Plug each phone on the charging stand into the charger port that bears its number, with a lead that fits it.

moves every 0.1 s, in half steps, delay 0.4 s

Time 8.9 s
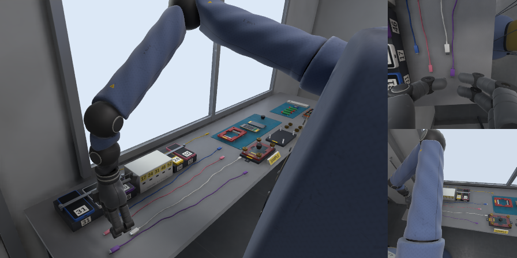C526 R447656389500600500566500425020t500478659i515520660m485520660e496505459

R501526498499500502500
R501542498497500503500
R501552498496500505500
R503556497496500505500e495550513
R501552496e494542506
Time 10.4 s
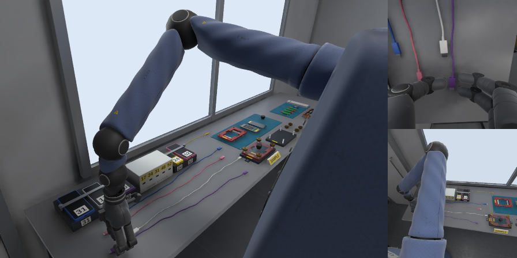C526 R447675388497600497566500425020t500478659i515520660m485520660e494520461

R501508498
hold
hold
R499500497
R499502497
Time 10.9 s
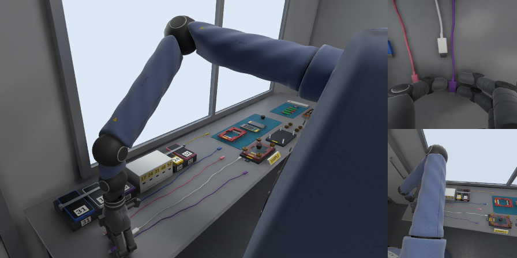C526 R447680388497600497566500425020t500478659i515520660m485520660e492524461

R499500497498500499500
hold
hold
hold
Rt500506500i500496500m500495500
hold
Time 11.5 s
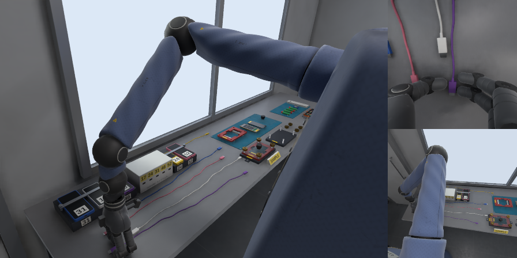C526 R446681388497600496566499425020t500478659i515520660m485520660e493525461

Ri500495500m500495500
Rt500500501i500495500m500499500
Rt500498500
Ri500495501m500501500
R501500498i500495501
Ri500495500
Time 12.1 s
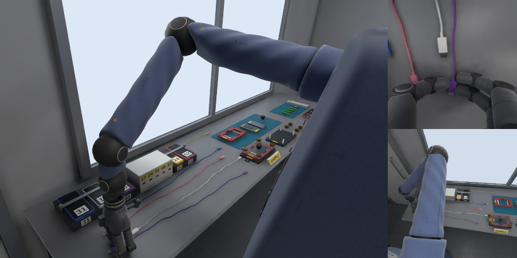C526 R447681388497600496566499425011t500483659i515516660m485517660e493525461

Ri500495500
Ri500495500
Ri500495500
Ri500495500
Rt500503499i500499499m500498499
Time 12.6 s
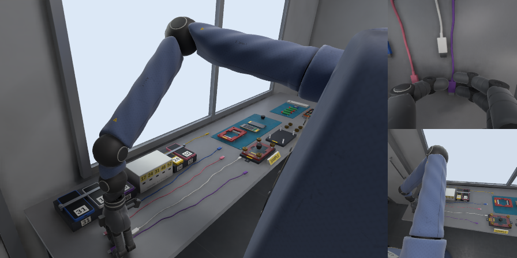C526 R447681388497600496566499425010t500481659i515509660m485518660e493525461

R501500498t500505498i500498498m500496498
R501496498
R501490498m500497499
R501484498
R501480496
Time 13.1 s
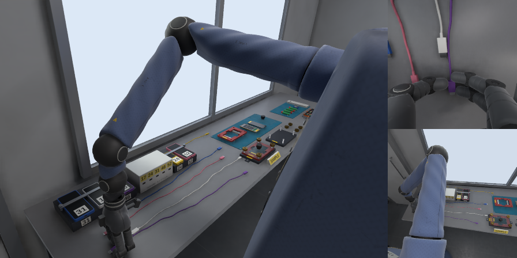C526 R447681388497600496566499425008t500481659i515506660m485517660e493525461

R501476496t500504498m500497499
R499472497t500505498i500496498
R499476497e503482499
hold
Rt500505498m500496499
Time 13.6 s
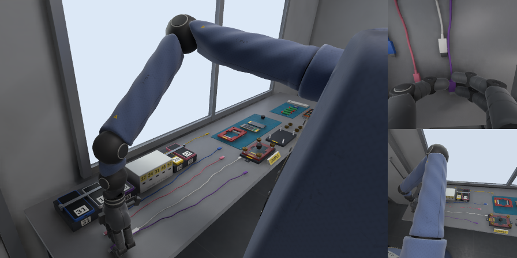C526 R447677388497600496566499425007t500482658i515507660m485516660e494522462

R501500498
hold
Ri500494497
hold
hold
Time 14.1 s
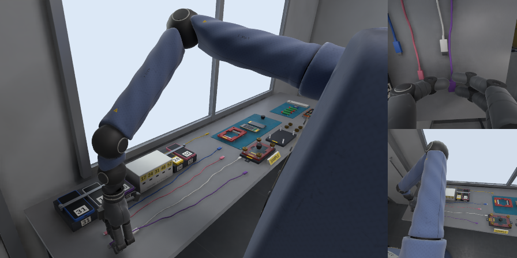C526 R447674388497600496566499425006t500483659i515508661m485515660e494519462

hold
R502480501500502500500
R504460506500504500500
R509440516500508500500
R513428524500514500500e535450527
R520428534498520499500e546448537
